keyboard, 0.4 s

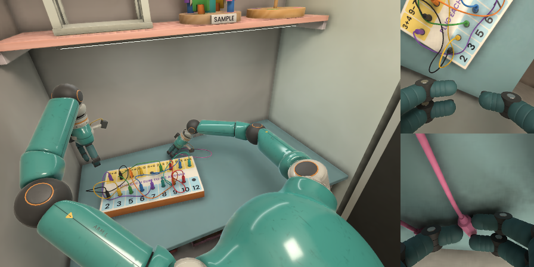R -183 709 925, -56 81 18, -43 -10 -90, 6, tips 0 -13 129, 12 12 130, -12 9 129. L -379 448 548, 0 100 -1, 70 0 -72, 22, tips 0 20 129, 12 -18 130, -12 -19 130. Base. Camera 716, -2 54 84, 100 4 0

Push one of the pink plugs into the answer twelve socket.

R> r7 x6 thumb 0 2 -1 index 0 -3 -1 middle 0 -2 -1 L> x1
